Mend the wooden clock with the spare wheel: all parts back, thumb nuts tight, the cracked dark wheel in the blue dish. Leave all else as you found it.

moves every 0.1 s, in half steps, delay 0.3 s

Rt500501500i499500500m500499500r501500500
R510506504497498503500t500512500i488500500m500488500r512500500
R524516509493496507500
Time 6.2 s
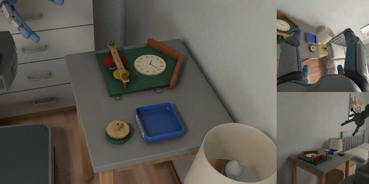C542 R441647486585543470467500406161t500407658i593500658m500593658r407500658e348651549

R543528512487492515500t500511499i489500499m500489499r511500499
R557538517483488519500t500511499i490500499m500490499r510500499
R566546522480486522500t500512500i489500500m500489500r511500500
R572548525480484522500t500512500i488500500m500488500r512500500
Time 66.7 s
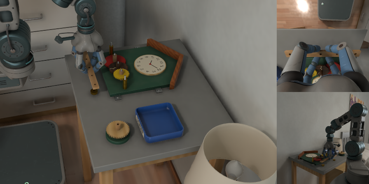C542 R465727529500600500547500588031t500476656i524500657m500526657r474500656e406622516

Rt500501499i498500499m500498499r502500499
Rt500498500i502500500m500502500r498500500
Rt500497500i503500500m500504500r496500500
Rt500493500i508500500m500506500r494500500
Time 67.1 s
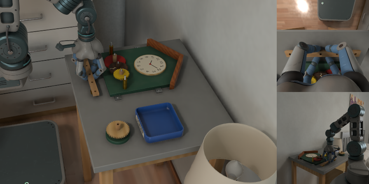C542 R465733529500600500548500588031t500476656i524500657m500526657r474500657e410623515

Rt500492501i509500500m500507500r493500500
Rr495500500
Ri503500500m500502500r498500500
hold
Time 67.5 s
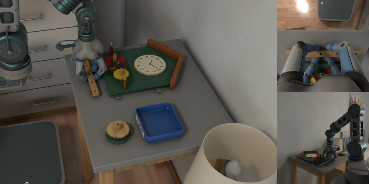C542 R465732529500600500547500588042t500470656i530500657m500531657r469500657e410623515

hold
R500480500
R500458500t500505500i495500500m500495500r504500500
R503436500t500511500i489500500m500489500r511500500
R510426498t500511500i489500500
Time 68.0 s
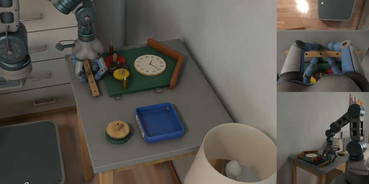C542 R465732529500600500547500588050t500466657i535500657m500535657r465500657e410623515

R534428493t500504500i496500500m500496500r506500500
R559442489t500502500i496500500m500496500r504500500
R583466486t500502499i498500499m500498499r502500499
R593488484t500505498i492500497m500493497r506500497
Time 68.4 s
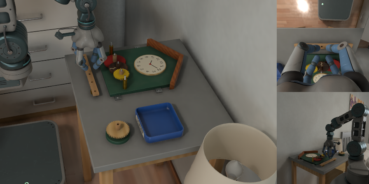C542 R467718528501600500547499588031t500476657i525500657m500525657r474500657e403622514

R596502484t500501500i498500500m500498500r501500500
R590512484t500503499i494500498m500494498r506500498
R565532488t500506497i491500496m500490496r510500496
R535552494t500499501i501500501m500501501r499500501
